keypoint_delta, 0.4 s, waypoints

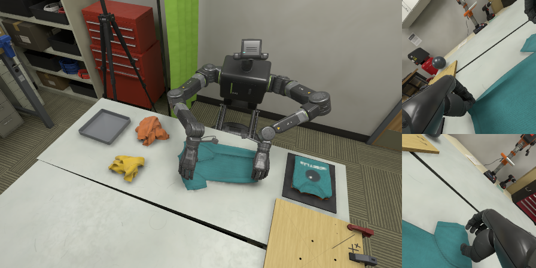R -22 959 633, 0 100 -2, -25 -2 -97, 33, tips 15 23 124, 21 71 125, 4 70 125, -13 70 122, -28 72 109. L 286 977 630, -5 98 -20, 24 21 95, 0, tips 12 -47 123, 21 -49 125, 4 -51 127, -13 -47 122, -28 -49 110. Base. Camera 1026, 2 73 68, 100 -2 0

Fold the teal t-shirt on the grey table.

R499522484500499501500499501t501501501i500499500m500500500r500500500l500500500 L500500500t506474486i498517492m500510494r500499500l500500500 B500500500
